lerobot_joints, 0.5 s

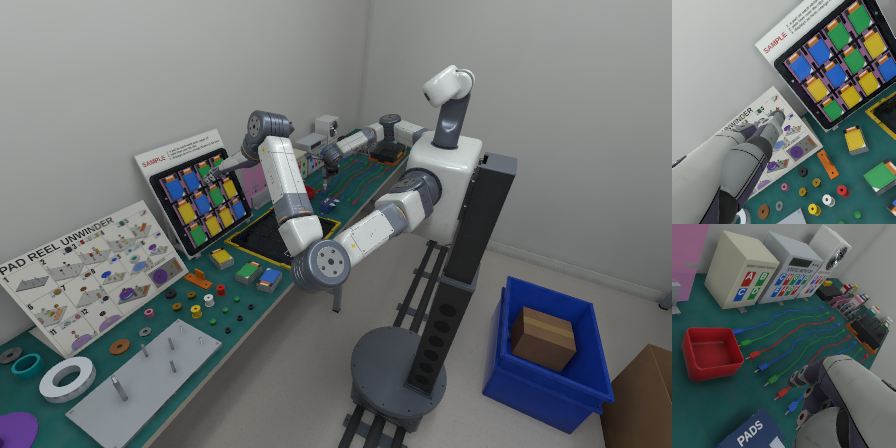R joints 87 39 -102 103 52 -102 131, 567 -246 166, 7 -4 -100, 43 -90 7, 72, tips 15 -12 123, 16 105 124, 6 44 75, -10 40 66, -21 39 59. L joints 63 76 -24 112 79 -97 28, 472 408 433, 0 0 -100, -100 0 0, 29, tips 55 -104 74, 27 -141 100, 4 -154 102, -18 -145 97, -40 -122 87. Torso joints 748. Base. Camera -67 985 854, 35 -76 -55, -89 -45 6
{"right_j1.pos": 86.9, "right_j2.pos": 38.9, "right_j3.pos": -102.4, "right_j4.pos": 103.1, "right_j5.pos": 51.6, "right_j6.pos": -101.9, "right_j7.pos": 131.1, "right_grip.pos": 75, "right_thumb_x.pos": 15.1, "right_thumb_y.pos": -12.3, "right_thumb_z.pos": 123.0, "right_index_x.pos": 15.6, "right_index_y.pos": 105.5, "right_index_z.pos": 123.8, "right_middle_x.pos": 5.9, "right_middle_y.pos": 43.9, "right_middle_z.pos": 74.8, "right_ring_x.pos": -10.0, "right_ring_y.pos": 40.0, "right_ring_z.pos": 66.0, "right_little_x.pos": -21.3, "right_little_y.pos": 39.3, "right_little_z.pos": 59.3, "left_j1.pos": 63.3, "left_j2.pos": 76.0, "left_j3.pos": -24.0, "left_j4.pos": 112.2, "left_j5.pos": 79.4, "left_j6.pos": -97.5, "left_j7.pos": 27.6, "left_grip.pos": 30, "left_thumb_x.pos": 55.2, "left_thumb_y.pos": -103.8, "left_thumb_z.pos": 74.3, "left_index_x.pos": 26.7, "left_index_y.pos": -141.3, "left_index_z.pos": 99.8, "left_middle_x.pos": 3.8, "left_middle_y.pos": -153.6, "left_middle_z.pos": 101.7, "left_ring_x.pos": -17.8, "left_ring_y.pos": -144.5, "left_ring_z.pos": 97.1, "left_little_x.pos": -39.8, "left_little_y.pos": -121.7, "left_little_z.pos": 86.9, "t1.pos": 748.4, "forward.pos": 0.0, "left.pos": 0.0, "turn_left.pos": 0.0}

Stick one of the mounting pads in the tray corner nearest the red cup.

{"right_j1.pos": 83.4, "right_j2.pos": 37.6, "right_j3.pos": -99.2, "right_j4.pos": 99.0, "right_j5.pos": 61.8, "right_j6.pos": -109.9, "right_j7.pos": 146.8, "right_grip.pos": 75, "right_thumb_x.pos": 14.9, "right_thumb_y.pos": -12.0, "right_thumb_z.pos": 123.1, "right_index_x.pos": 15.8, "right_index_y.pos": 105.6, "right_index_z.pos": 124.2, "right_middle_x.pos": 5.8, "right_middle_y.pos": 43.2, "right_middle_z.pos": 75.0, "right_ring_x.pos": -10.0, "right_ring_y.pos": 40.7, "right_ring_z.pos": 65.9, "right_little_x.pos": -21.1, "right_little_y.pos": 39.3, "right_little_z.pos": 59.2, "left_j1.pos": 63.0, "left_j2.pos": 76.2, "left_j3.pos": -24.0, "left_j4.pos": 112.3, "left_j5.pos": 79.4, "left_j6.pos": -97.2, "left_j7.pos": 27.6, "left_grip.pos": 30, "left_thumb_x.pos": 55.3, "left_thumb_y.pos": -103.7, "left_thumb_z.pos": 74.4, "left_index_x.pos": 26.3, "left_index_y.pos": -143.4, "left_index_z.pos": 96.8, "left_middle_x.pos": 3.8, "left_middle_y.pos": -153.6, "left_middle_z.pos": 101.8, "left_ring_x.pos": -17.9, "left_ring_y.pos": -144.7, "left_ring_z.pos": 97.9, "left_little_x.pos": -40.1, "left_little_y.pos": -123.4, "left_little_z.pos": 84.7, "t1.pos": 750.0, "forward.pos": 0.0, "left.pos": 0.0, "turn_left.pos": 0.0}
